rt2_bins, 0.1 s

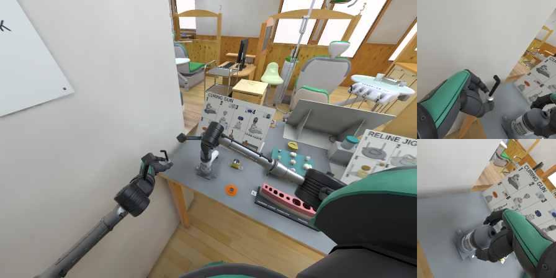R 504 -171 143, 0 1 -100, 96 -27 -1, 58, tips 15 10 125, 24 83 125, 6 83 125, -10 40 66, -21 39 59. L 479 1 179, 44 -70 -57, -85 -53 -1, 9, tips 15 -30 124, 15 -65 125, 7 -45 65, -10 -42 58, -22 -41 53. Base. Head -20 40. Camera 86 -29 612, 71 -26 -65, -34 -94 0

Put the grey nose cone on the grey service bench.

0 128 128 128 129 127 90 127 128 128 128 128 128 128 128 128 128 128 128 128 128 128 128 128 128 128 128 128 128 255 128 128 128 128 128 128 128 128 128 128 128 128 128 128 128 128 128 128 128 128
